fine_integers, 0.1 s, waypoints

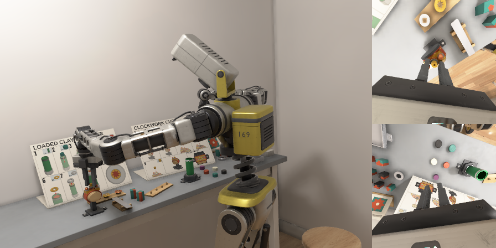R 340 -331 195, 0 1 -100, -14 99 1, 19. L 528 315 131, 0 0 -100, -95 -30 0, 23. Base. Camera -629 1310 645, 54 -82 -20, -84 -54 -8
33981,-33112,19465,-2150,31319,112,1863,52789,31539,13058,-25314,18593,-29,2259,0,0,0

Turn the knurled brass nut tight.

33978,-33115,19453,-2151,31321,114,1863,52755,31460,13010,-27394,15389,-51,2259,0,-1,0
